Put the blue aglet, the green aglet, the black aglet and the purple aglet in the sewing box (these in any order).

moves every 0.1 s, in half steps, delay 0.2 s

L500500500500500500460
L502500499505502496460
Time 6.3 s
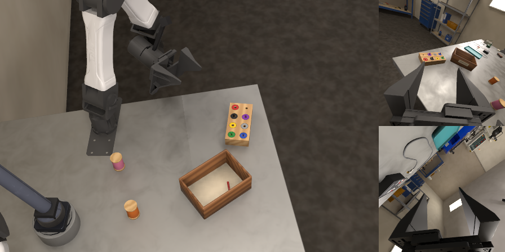C552 R463716289597516519488463592075 L481718463571519432434483427075

L507502497514508491460
L511502496524514484473
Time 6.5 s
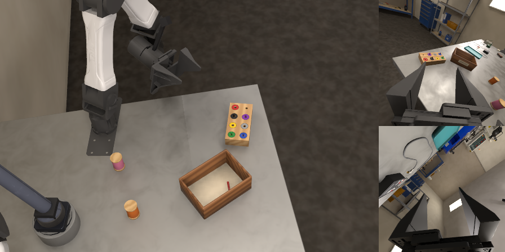C552 R463716289597516519488463592075 L481718463570520432434484427038

L516504492533518479500
L519506488536522478500
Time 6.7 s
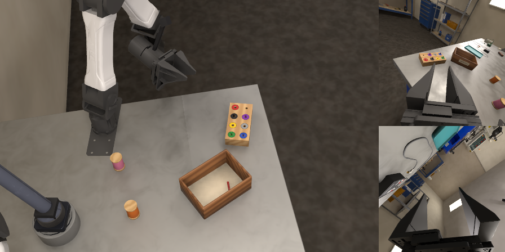C552 R463716289597516519488463592075 L482718463568521430430492429022

L520506484540524476500
L520504486542524475500
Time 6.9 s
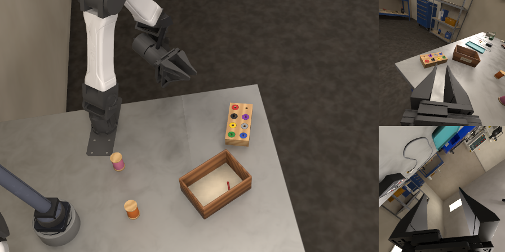C552 R463716289597516519488463592075 L483719462567523429427500432022

L520502486541524474500
L522502485541524474500
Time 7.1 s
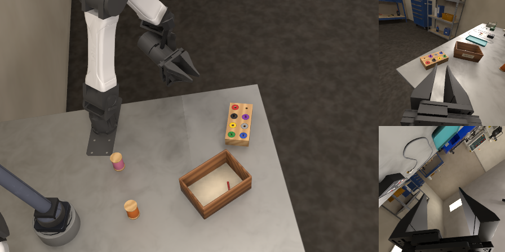C552 R463716289597516519488463592075 L485720460562527427422515439022

L522502485541524474500
L522502485541524474500
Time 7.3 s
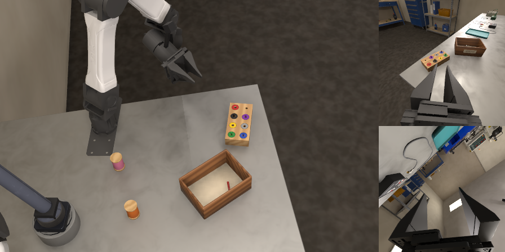C552 R463716289597516519488463592075 L486720459560529426420523444022

L522500485541524474500
L522500485541524474500
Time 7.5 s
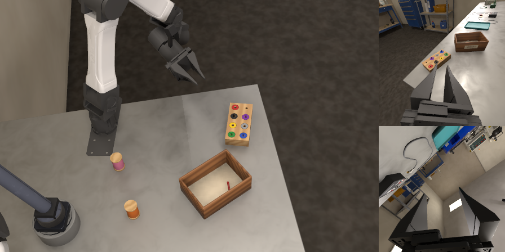C552 R463716289597516520488463592075 L488720458558533425419535453022

L522500485541524474500
L522500485541524474500
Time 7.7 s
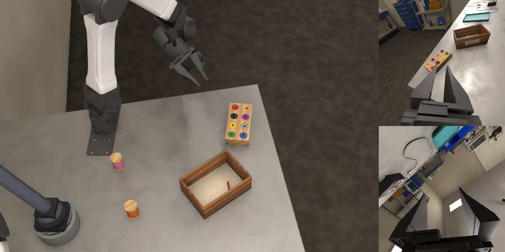C552 R463716289597516519488463592075 L490720456554538425419547465022

L522498485541522474500
L522498485541522474500
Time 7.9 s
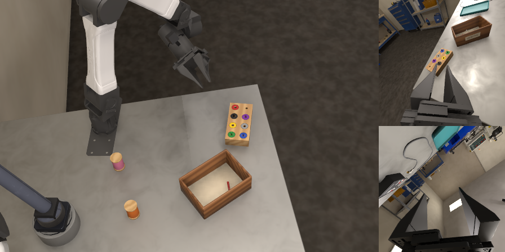C552 R463716289597516519488463592075 L491721455553542426420554473022

L522496485541522472500
L522496485541524472500
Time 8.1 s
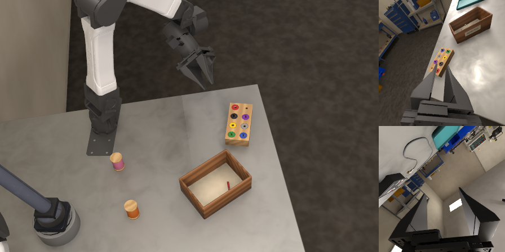C552 R463716289597516519488463592075 L493721453551547428424563487022

L522496485541524474500
L522496485541524474500
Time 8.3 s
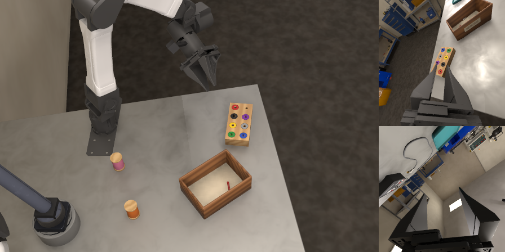C552 R463716289597516519488463592075 L495721452550551430428569499022

L525496486541522474500
L525496486541522472500
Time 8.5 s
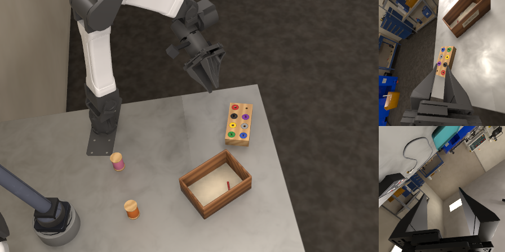C552 R463716289597516519488463592075 L496721451549554431432572508022

L524494484541522472500
L524494484541522472500
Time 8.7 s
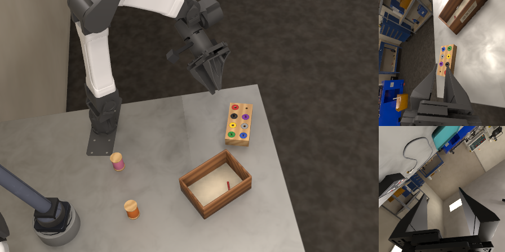C552 R463716289597516519488463592075 L498721449548558434438575521022

L524494484541522472500
L526494484541522472500
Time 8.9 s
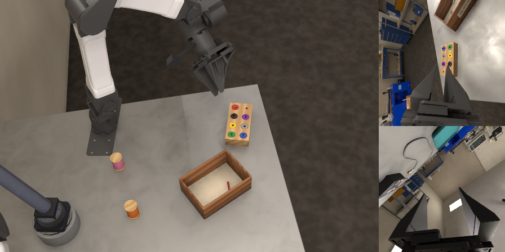C552 R463716289597516519488463592075 L499721447549562438447577535022

L525494482541522472500
L523494483539522472500
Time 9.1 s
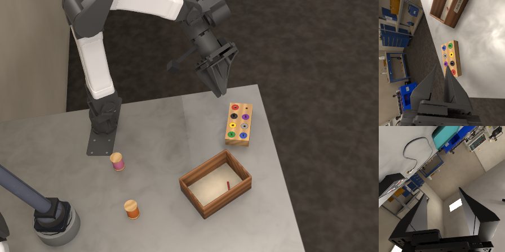C552 R463716289597516519488463592075 L501722446549564441453576544022

L521496481539524472500
L518500480539524474500
